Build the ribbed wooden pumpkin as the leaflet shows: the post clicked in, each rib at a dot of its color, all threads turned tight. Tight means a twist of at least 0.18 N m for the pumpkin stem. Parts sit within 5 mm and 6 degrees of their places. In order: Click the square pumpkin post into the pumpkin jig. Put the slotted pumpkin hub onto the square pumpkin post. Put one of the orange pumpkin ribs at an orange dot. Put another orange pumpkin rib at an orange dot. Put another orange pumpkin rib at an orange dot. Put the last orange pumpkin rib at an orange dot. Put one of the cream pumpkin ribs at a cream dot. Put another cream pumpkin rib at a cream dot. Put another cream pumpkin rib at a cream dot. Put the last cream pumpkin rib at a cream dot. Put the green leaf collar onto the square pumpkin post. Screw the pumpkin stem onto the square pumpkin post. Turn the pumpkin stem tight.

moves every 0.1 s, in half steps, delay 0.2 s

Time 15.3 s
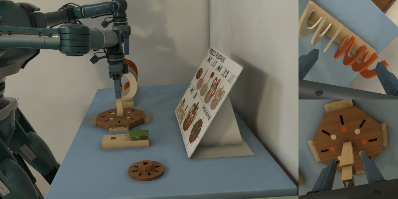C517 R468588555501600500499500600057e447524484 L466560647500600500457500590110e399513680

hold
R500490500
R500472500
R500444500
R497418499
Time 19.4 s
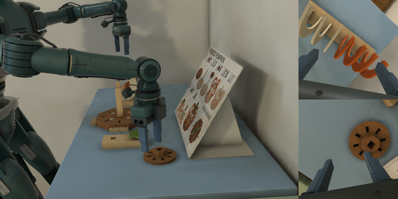C517 R498601464500600498553501585060e429529445 L466560647500600500457500590110e399512680

R500538500
R497530499
hold
hold
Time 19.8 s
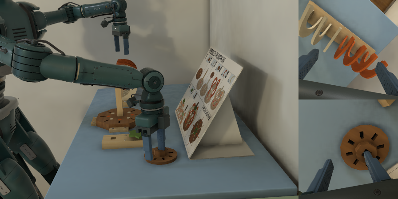C517 R499607465502600499554499584060e429532446 L465559647500600500457500590110e399512680

hold
R494516497
R494502497
R496476500
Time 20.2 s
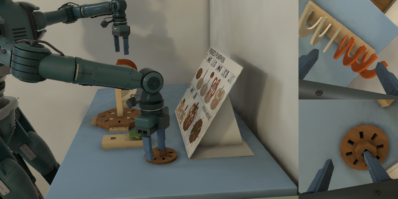C517 R499607465503600500554498584060e429532446 L466560647500600500457500590110e399512680

R501452506
R513452525
R520476539
R521494536501498502500
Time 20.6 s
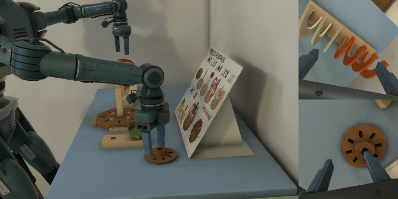C517 R499601466501600498554501584060e430529446 L466560647500600500457500590110e399512680

R516500526
R506500512
L500500500
hold
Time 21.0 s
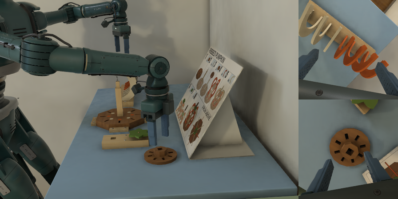C517 R503600473500600499553501585060e434529451 L466560647500600500457500590110e399512680

hold
R501514497
R501528497
R500542500
R501546502
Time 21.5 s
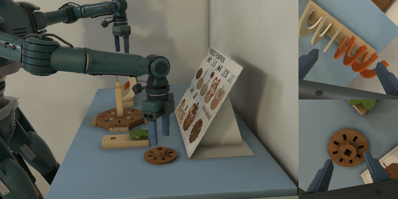C517 R503601472500600499553501585060e434530451 L466560647500600500457500590110e399512680

R498540501497500499500
R500528500
R500514500
hold
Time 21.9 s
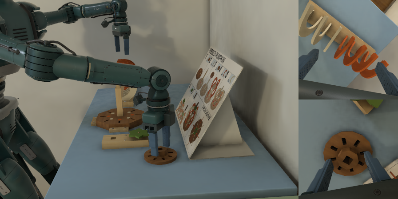C517 R503610472500600498553502585060e434534453 L466560647500600500457500590110e399512680

hold
R500500500502500499460
R500500500502500499460
R500500500500500500460
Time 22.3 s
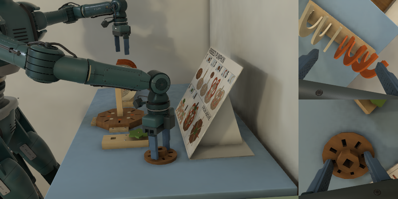C517 R503611472501600498553501585059e434534453 L466560647500600500457500590110e399512680

R500500500500500500460
R500500500500500500460
hold
R500498500
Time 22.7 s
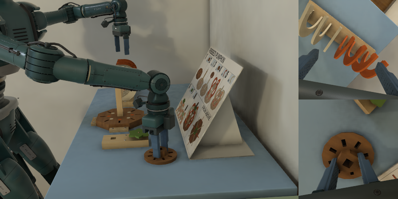C517 R503611472501600498553501585036e434534453 L466560647500600500457500590110e399512680

R500484500
R499468503
R496444509
R490428521e498460483
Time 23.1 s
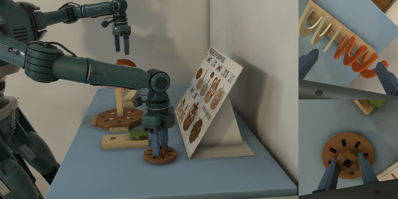C517 R503608473501600498553501585036e434532452 L466560647500600500457500590110e399512680

R482422543498504501500
R470430565498506501500
R465440581500506500500
R463448585501506502500
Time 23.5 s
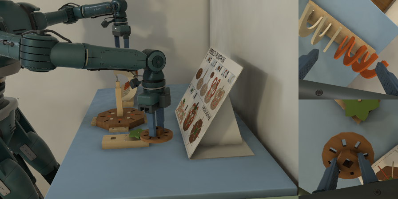C517 R499593481501600498555501584036e433525449 L466560647500600500457500590110e399513680

R462450587501506502500
R462450587500506500500
R462452587500508500500
R463452589500508500500
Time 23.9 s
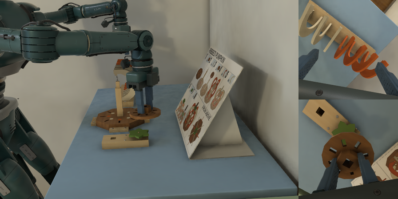C517 R491582500501600498559501581036e435520452 L466560647500600500457500590110e399513680

R461452590501506502500
R462452587501506502500
R462452587500506500500
R462450587502506499500
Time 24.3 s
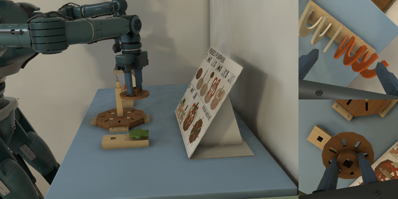C517 R483572519501600498563501578036e440516459 L466560647500600500457500590110e399513680

R462452587502506499500e520470553
R462452587500508500500
R460456588500508500500
R462466587501506502500
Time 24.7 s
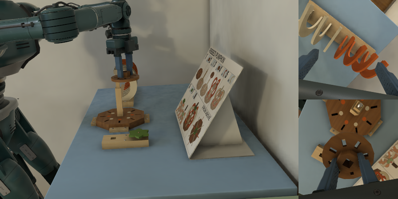C517 R475561537502600498567500574036e444510470 L466560647500600500457500590110e400513680

R470494572501504502500
R478522554502504499500
R488534529
R497528511
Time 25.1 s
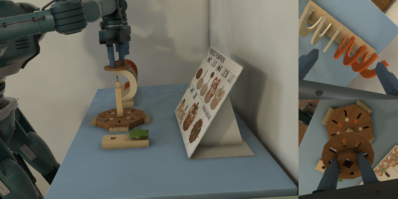C517 R469559553501600499570500572036e447508482 L466560647500600500457500590110e399513680

R498516501
hold
hold
hold
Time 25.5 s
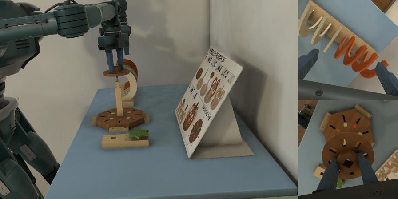C517 R468563554502600499570499571036e447510483 L466560647500600500457500590110e399513680

R503502501
R504506503499502503500
R504510503
R501510502500500500500
R500510500
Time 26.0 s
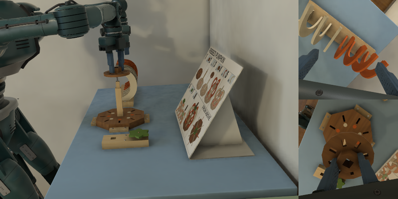C517 R468564555500600499571501571036e447511484 L466560647500600500457500590110e399513680

R500510500
R500512500
R500512500
R500510500
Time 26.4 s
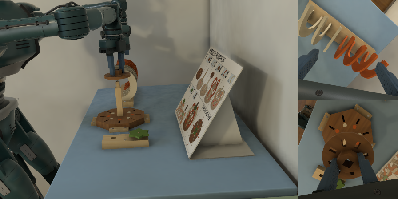C517 R468567555501600499570500571036e447512484 L466560647500600500457500590110e399513680

R500510500
R500512500
R500512500
R500510500
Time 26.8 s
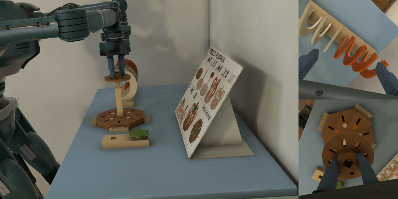C517 R468569555501600499570500571036e447514484 L466560647500600500457500590110e399513680

R500510500
R500510500
R500510500
R502512499
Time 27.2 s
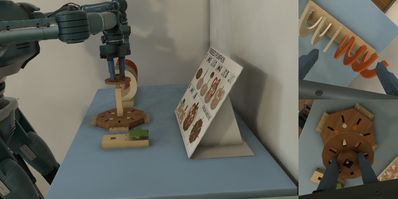C517 R468571555501600499570500571036e447515484 L466560647500600500457500590110e399513680

R502514499
R502512499
R501512502
R501510502
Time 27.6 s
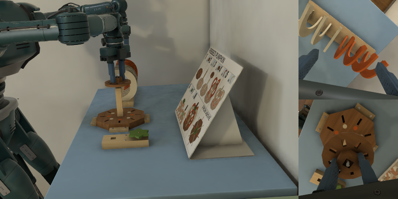C517 R468574554501600499570500571036e447516484 L466560647500600500457500590110e399513680

R502512499
R502512499
R502512499
R501508502
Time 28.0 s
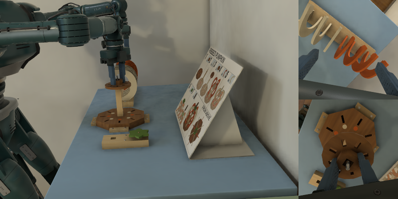C517 R468576554501600499570500571036e447517484 L466560647500600500457500590110e399513680

hold
hold
R500500500
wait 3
R501500502500500500522 L505506497500516500460
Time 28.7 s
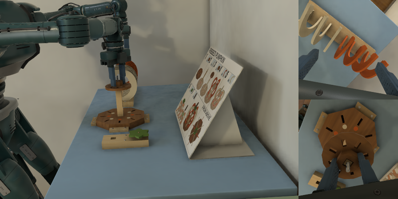C517 R468577554501600499570500571036e447518484 L466560647500600500457500590110e399513680

L512514492499532503460
L516524487500548504460
L519532485500556504460
L514536488499544503460
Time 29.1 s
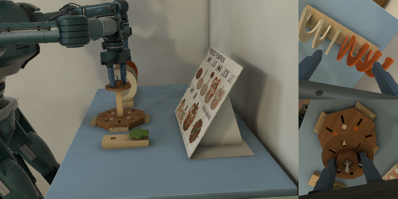C517 R469577555501600499570500571054e447518484 L468562645498600500477500597088e402513679

R499498498 L508532494498524501460
R499484498 L502520499498508501460
R500468491 L500506500500502500463
R499462460
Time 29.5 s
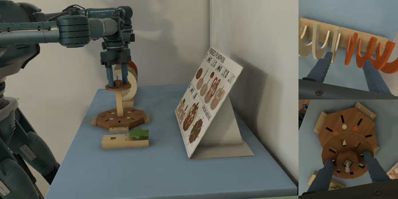C517 R468576554501600499570500571058e447517484 L470569644497600500499500600052e405515678

R500464426
R501474401
R499482390
R500486387
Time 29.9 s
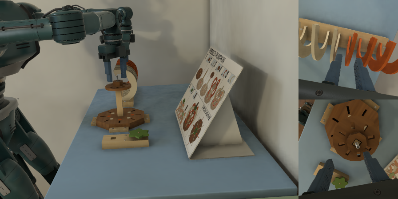C517 R468568541501600499570500571058e444514471 L470569644497600500499500600024e405515678

R500486387
R499488388
R499490390
R501490389
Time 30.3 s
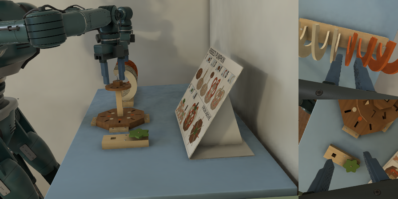C517 R468566517501600499570500571058e435513451 L470569644497600500499500600024e405515678

R500490387e435496430
R500488387500500500500e435496439
R499488390e433498445
R499488390
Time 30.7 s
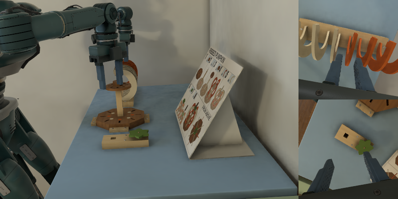C517 R468563493501600500570500571058e421513436 L470569644497600500499500600024e405515678

R501490389501500502500
R501490394
R500490399
R500492421
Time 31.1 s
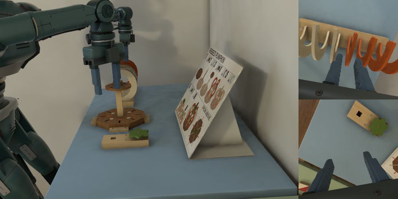C517 R468561470500600501570499571058e408514427 L470569644497600500499500600024e405515678

R501494445
R500498473
R500500491
hold
